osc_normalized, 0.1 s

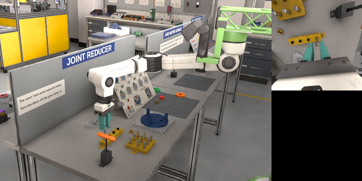R 824 386 950, 0 0 -100, 16 99 0, 24. Base. Camera 363 1418 1570, 27 -89 -36, -95 -31 4

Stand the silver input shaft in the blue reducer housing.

[0.004, -0.002, -0.045, 0.000, 0.000, 0.000, 0.50, 0.000, 0.000, 0.000]
